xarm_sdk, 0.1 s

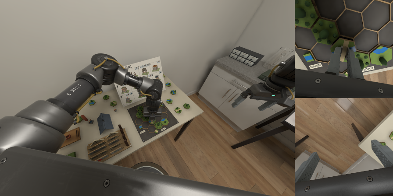R 470 -424 279, 0 0 -100, 0 100 0, 110. L 453 31 47, 0 0 -100, 13 -99 0, 15. Base. Head 9 50. Camera 126 12 667, 63 10 -77, 16 -99 0
right.set_servo_cartesian([470.0, -424.2, 278.8, 180.0, 0.0, -180.0])
right.set_gripper_position(850)
left.set_servo_cartesian([452.8, 30.6, 46.9, -179.9, -0.1, 7.5])
left.set_gripper_position(114)
base.move(0.0, 0.0, 0.0)
head.move(8.9, 50.1)

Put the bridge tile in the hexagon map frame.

left.set_servo_cartesian([451.9, 30.2, 37.8, -179.9, -0.1, 7.4])
left.set_gripper_position(3)
head.move(8.8, 50.1)
